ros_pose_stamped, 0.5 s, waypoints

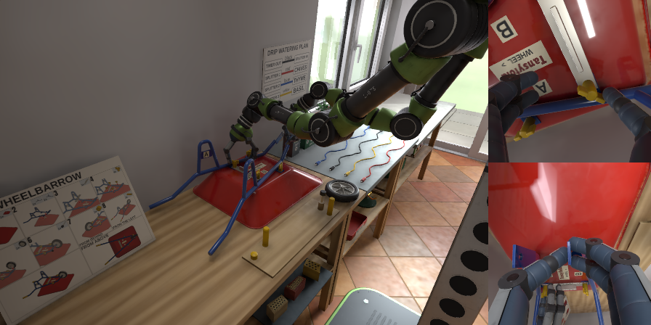R 606 -88 174, 0 37 -93, -100 0 0, 0, tips 0 -7 144, 12 7 145, -12 6 145. L 683 141 137, 0 0 -100, 53 85 0, 72, tips 0 47 145, 12 -43 147, -12 -43 146. Base. Camera -59 967 730, 58 -66 -48, -75 -66 1
right_pose: {position: {x: 0.6059, y: -0.0877, z: 0.1743}, orientation: {x: -0.696, y: 0.693, z: 0.135, w: 0.135}}
right_gripper: {position: 0.0000}
right_thumb: {thumb_x: 0.0000, thumb_y: -0.0069, thumb_z: 0.1442}
right_index: {index_x: 0.0115, index_y: 0.0069, index_z: 0.1455}
right_middle: {middle_x: -0.0115, middle_y: 0.0061, middle_z: 0.1454}
left_pose: {position: {x: 0.6830, y: 0.1413, z: 0.1369}, orientation: {x: -0.275, y: -0.961, z: 0.000, w: 0.001}}
left_gripper: {position: 0.0723}
left_thumb: {thumb_x: 0.0000, thumb_y: 0.0468, thumb_z: 0.1451}
left_index: {index_x: 0.0115, index_y: -0.0426, index_z: 0.1466}
left_middle: {middle_x: -0.0115, middle_y: -0.0425, middle_z: 0.1463}
base: {forward: 0.0000, left: 0.0000, turn_left: 0.000}

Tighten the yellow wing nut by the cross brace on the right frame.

right_pose: {position: {x: 0.6070, y: -0.0879, z: 0.1730}, orientation: {x: -0.695, y: 0.693, z: 0.135, w: 0.135}}
right_gripper: {position: 0.0001}
right_thumb: {thumb_x: 0.0000, thumb_y: 0.0181, thumb_z: 0.1302}
right_index: {index_x: 0.0115, index_y: -0.0182, index_z: 0.1306}
right_middle: {middle_x: -0.0115, middle_y: -0.0199, middle_z: 0.1294}
left_pose: {position: {x: 0.6925, y: 0.1472, z: 0.1361}, orientation: {x: -0.021, y: -0.999, z: -0.010, w: -0.042}}
left_gripper: {position: 0.0645}
left_thumb: {thumb_x: 0.0000, thumb_y: 0.0480, thumb_z: 0.1450}
left_index: {index_x: 0.0115, index_y: -0.0320, index_z: 0.1466}
left_middle: {middle_x: -0.0115, middle_y: -0.0319, middle_z: 0.1463}
base: {forward: 0.0001, left: 0.0001, turn_left: 0.000}
